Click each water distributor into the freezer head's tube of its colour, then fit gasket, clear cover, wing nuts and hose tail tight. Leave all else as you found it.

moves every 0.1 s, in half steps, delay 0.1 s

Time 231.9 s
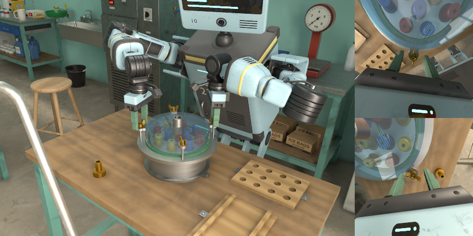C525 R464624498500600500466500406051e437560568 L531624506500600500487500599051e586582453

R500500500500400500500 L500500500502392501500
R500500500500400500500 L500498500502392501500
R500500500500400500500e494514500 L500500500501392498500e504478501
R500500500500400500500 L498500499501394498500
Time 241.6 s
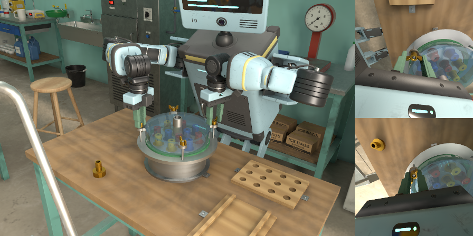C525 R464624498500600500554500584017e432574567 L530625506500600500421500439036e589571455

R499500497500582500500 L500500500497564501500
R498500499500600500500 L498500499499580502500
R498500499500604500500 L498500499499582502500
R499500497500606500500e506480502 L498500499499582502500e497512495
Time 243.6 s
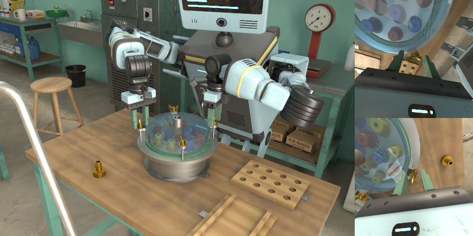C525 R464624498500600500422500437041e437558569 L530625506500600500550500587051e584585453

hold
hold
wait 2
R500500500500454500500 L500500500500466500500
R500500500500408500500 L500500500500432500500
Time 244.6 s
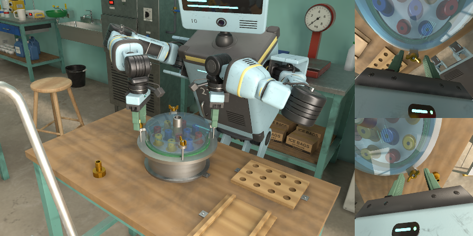C525 R463624498500600500485500401051e435562568 L530625506500600500498500600051e585583453

R500500500500388500500 L500502500500418500500e504486501
R500500500500390500500e496512499 L500500500500418500500
R500502500500390500500 L500500500502418501500
R500500500500388500500 L500500500502418501500e508482502
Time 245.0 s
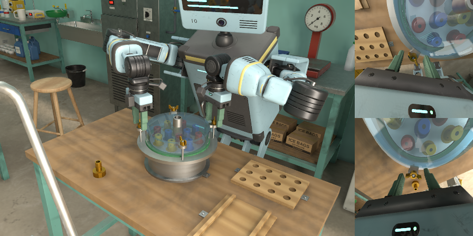C525 R464625498500600500563500422051e434566568 L530625506500600499441500580051e586579453

R500500500500388500500 L500500500500418500500
R501500498498388499500 L500498500501418498500
R502502501500388500500 L500500500501418498500
R502500501500396500500 L498500499500424500500e506484502
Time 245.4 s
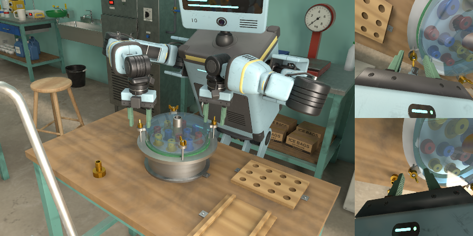C525 R464624498500600500600500494051e433570568 L530625506500600500405500532051e587576454

R502500501500436500500 L500500500500454500500
R500500500500476500500 L500500500500484500500
L500500500
R500500500500500500460 L500500500500500500460
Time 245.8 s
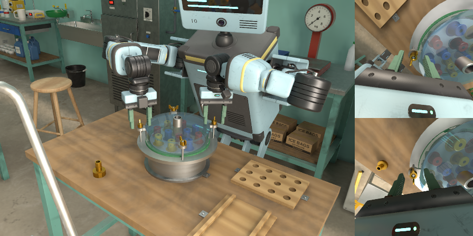C525 R464624498500600500591500542051e432572567 L530625506500600500400500496051e587574454

R500502500500502500460 L500500500500500500460
R500500500500502500460 L500500500500500500460
R500500500500500500470 L500500500500500500470
hold
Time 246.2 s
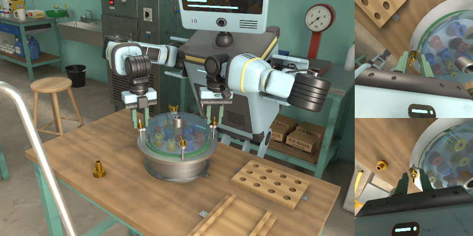C525 R464625498500600500591500542023e432572567 L530625506500600500400500496023e587574454

hold
R500500500500508500500 L498500499499506502500
R500500500500546500500e504486499 L498500499499536502500
R500500500500588500500 L498500499499568502500
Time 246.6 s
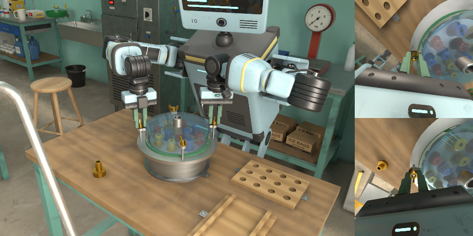C525 R464625498500600500592500540017e432572567 L531625506500600499400500497017e587574454

R500500500500608500500 L498500499499584502500
R502500501500610500500 L498500499500588500500e497514497
R502500501500610500500 L498500499499588502500
R502500501500612500500e505480504 L496500501499586502500
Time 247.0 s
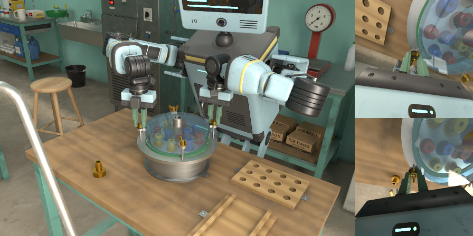C525 R463625498500600500595500470017e433569568 L531625506500600500414501551017e587577454

R502500501501612498500 L496500501499586502500
R503500499501612498500 L496500501501588503500
R503500499500610500500 L496500501500588500500e494514498
R503500499500610500500 L496500501499588502500
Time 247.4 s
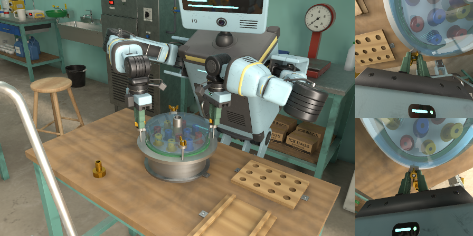C525 R463625498500600500542500409017e434565568 L531625506500600500462500592017e586581453

R503500499500612500500e510476501 L496500501501588503500
R503500499501612498500 L497500501501588503500
R503500497500612500500 L497500501499586502500
R503500497500604500534 L497500501500580500534e494510500
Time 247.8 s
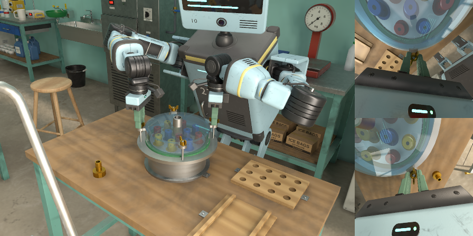C525 R463625498500600500461500408017e436561569 L531625506500600500525500597017e585584453

R501500496498566499500 L497500501500552500500
hold
R500500500
hold
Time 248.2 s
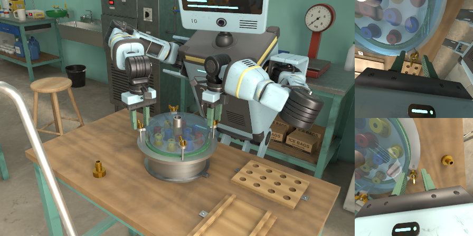C525 R464625498500600500422500437045e437559568 L530625506500600500560500580051e584586453

hold
hold
hold
R500500500500456500500 L500500500502458501500
R500500500500412500500 L500500500502414501500
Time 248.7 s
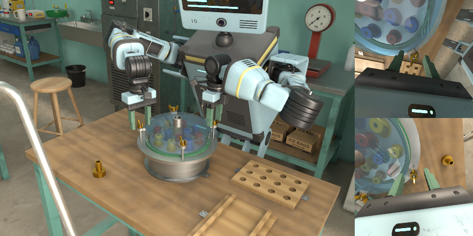C525 R464625498500600500422500437051e437559569 L530625506500600499559500580051e584586453

R500500500500394500500e492516498 L500500500500396500500e506478500
R500500500500392500500 L500500500501394498500
R500500500500392500500 L500500500501394498500
R500500500500392500500 L500500500500394500500e506478502
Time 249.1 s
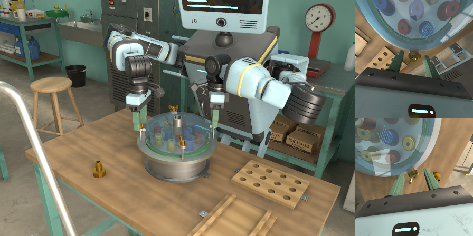C525 R464625498500600500483500402051e435562568 L530625506500600500493500600051e585582453

R500500500500392500500 L500500500500394500500
R500500500500392500500 L500500500502394501500
R500500500500392500500e496512499 L500500500502394501500e508480502
R500500500500392500500 L500500500500394500500
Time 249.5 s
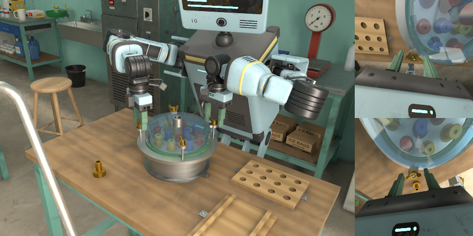C525 R464625498500600500559500419051e434567568 L530625506500600500424500566051e586579453

R500500500500392500500 L500500500501394498500
R500500500498392499500 L499500502503394499500e505480504
R500500500498392499500 L500500500502394501500
R502500501500392500500e498508499 L500500500500394500500
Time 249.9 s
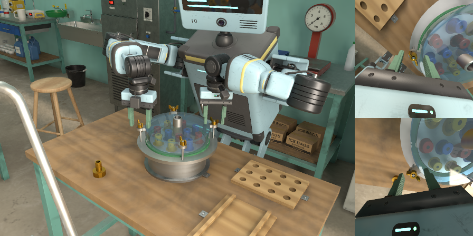C525 R464624498500600500599500487051e433570568 L530625506500600500400500492051e587574454

R500500500500392500500 L500498500500394500500
R500500500500392500500 L500500500500396500500e504476506
R500502500500392500500 L500500500501396498500
R500500500500392500500 L500500500503394499500
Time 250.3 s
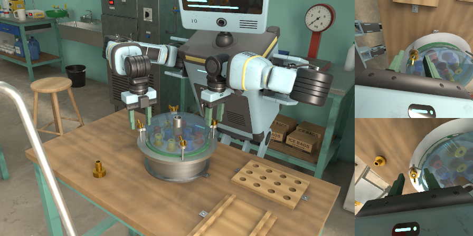C525 R464625498500600500578500562051e432572567 L530625506499600500435499424051e589569455

R500500500500392500500 L500500500502394501500e506476508
R500500500500392500500 L500500500500394500500
R500498500498394499500 L500500500500394500500
R500500500500394500500 L500500500501394498500e503474509
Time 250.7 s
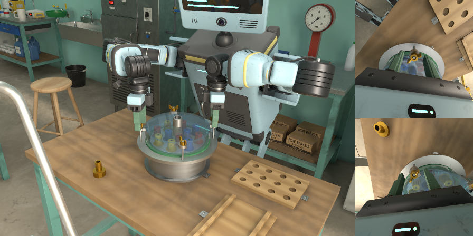C525 R464624498500600500510500600051e432575567 L530625506500600500508500400051e590564457

R500500500500392500500e501502498 L500498500501394498500
R500500500500392500500 L498498499500394500500
R500498500500392500500 L500500500500394500500
R500502500500392500500 L500502500502396501500e505476512
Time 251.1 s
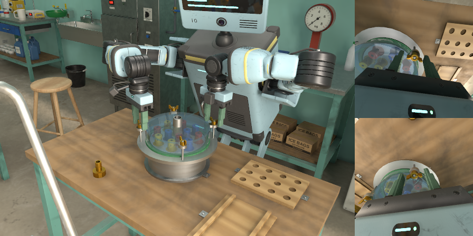C525 R464624498500600500435500576051e432577567 L530625506500600500577500436051e590559459

R500502500500392500500 L500500500502396501500
R500500500500400500500 L500498500501402498500
R502498501500436500500 L500500500501438498500
R500500500500476500500 L500500500500476500500
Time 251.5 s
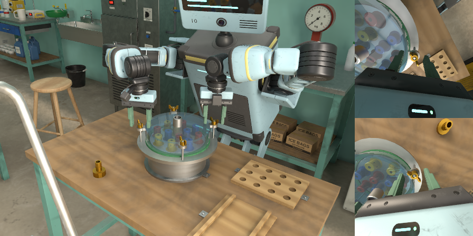C525 R464624498500600500400500509051e431580566 L530625506500600500600500506051e591554461

L500500500
R500500500500500500460 L500500500500500500460
R500500500500500500460 L500500500500502500460
R500500500500502500465 L500500500500502500462
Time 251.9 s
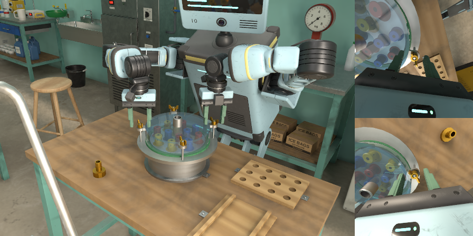C525 R464624498500600500400500498043e431580566 L530625506500600500599500517046e591553461

hold
hold
hold
R502500501500506500500 L496500501499506502500
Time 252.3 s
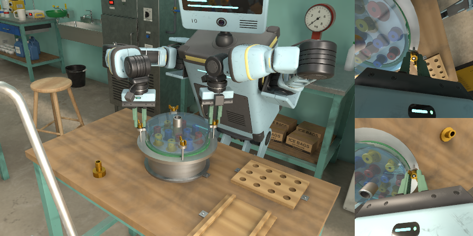C525 R463624498500600500400500498017e431580566 L531625506500600500599500516017e591553461

R502500501500540500500 L496500501499544502500
R502500501501578498500e501488503 L497500501499584502500e496518492
R502500501501596498500 L496500499499602502500
R502500501500600500500 L496500501499606502500
